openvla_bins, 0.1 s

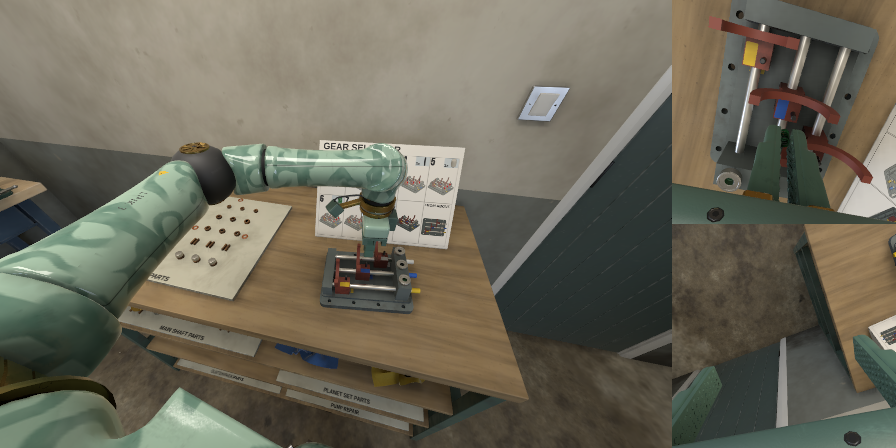R 509 -106 186, 0 75 66, -93 -24 27, 110. L 77 60 527, -2 74 67, 6 -67 74, 8. Base. Camera 525, 0 -75 -66

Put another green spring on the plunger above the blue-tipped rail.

128 128 128 128 128 128 255 147 129 127 128 128 128 0 128 128 128
